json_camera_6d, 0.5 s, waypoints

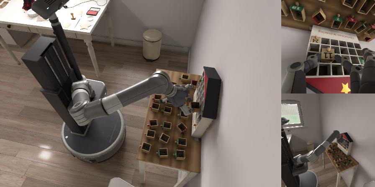R 266 61 970, 67 40 63, -1 -84 55, 40, tips 0 -33 176, 30 109 169, 0 30 178, -30 109 169. Base. Camera 1050, -1 -58 -81
{"arm": {"position": [0.266, 0.061, 0.970], "rotation": [-0.743, 0.373, 0.556, -0.013, -0.838, 0.546], "gripper": 0.040, "thumb": [0.000, -0.033, 0.176], "index": [0.030, 0.109, 0.169], "middle": [0.000, 0.030, 0.178], "ring": [-0.030, 0.109, 0.169]}, "base": [0.000, 0.000, 0.000]}

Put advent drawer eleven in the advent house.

{"arm": {"position": [0.272, 0.063, 0.969], "rotation": [-0.743, 0.371, 0.556, -0.002, -0.833, 0.553], "gripper": 0.025, "thumb": [0.000, -0.029, 0.175], "index": [0.030, 0.109, 0.169], "middle": [0.000, 0.025, 0.177], "ring": [-0.030, 0.110, 0.168]}, "base": [0.000, 0.000, 0.000]}
